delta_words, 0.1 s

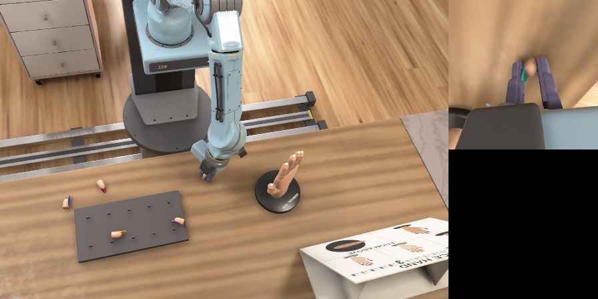R 62 1112 539, -19 96 -19, -68 1 73, 17. Base. Camera 1129, 9 87 49, 100 -10 0

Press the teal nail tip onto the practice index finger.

R right 0 close 16
